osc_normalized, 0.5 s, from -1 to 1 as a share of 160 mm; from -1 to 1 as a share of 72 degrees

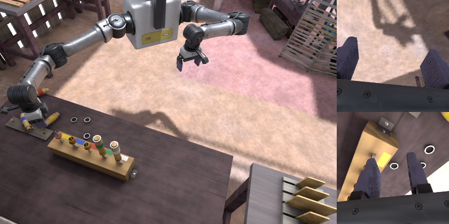R 435 -727 188, -1 0 -100, -100 9 1, 40. L 448 3 277, 0 0 -100, 0 -100 0, 94. Base. Camera 1151 -518 983, -53 32 -79, 45 89 6

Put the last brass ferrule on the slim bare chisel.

[-0.719, -0.262, -0.323, -0.004, -0.001, 0.130, 0.14, 0.000, 0.000, 0.000, 0.000, 0.000, 0.000, -1.00, 0.000, 0.000, 0.000]
